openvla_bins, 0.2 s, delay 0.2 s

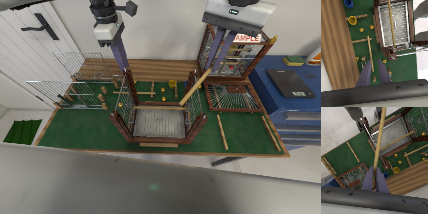R 169 -133 381, 1 54 84, -78 -52 34, 11. L -150 -170 487, 5 55 83, -6 84 -55, 23. Base. Head 7 57. Camera 1351, 0 -54 -84

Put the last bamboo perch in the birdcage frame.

116 144 118 128 144 152 1 122 142 162 128 128 128 45 128 128 128 128 128
